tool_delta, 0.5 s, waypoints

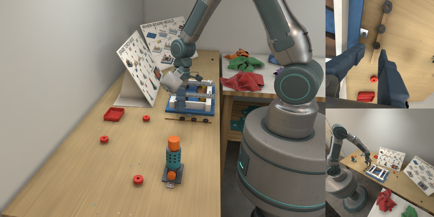R 72 538 990, -3 99 -16, -18 -16 -97, 37. Base. Camera 598, 0 48 88, 100 0 0

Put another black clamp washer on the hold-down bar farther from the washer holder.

R505508514499500500500 B500500500
